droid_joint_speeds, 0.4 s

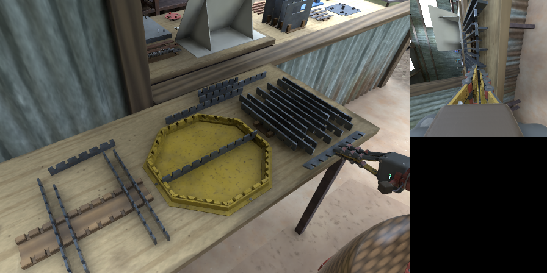R joints 70 22 83 73 105 71 -88, 413 -308 64, 94 7 -32, -32 -3 -95, 5. Torso joints 385. Base. Camera 141 358 662, 61 -38 -69, -50 -86 3

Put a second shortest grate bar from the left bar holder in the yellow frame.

[-0.57, -0.82, -0.24, 0.74, 0.29, -0.83, 0.38, 1.00, 0.000, 0.000, 0.000, 0.000]
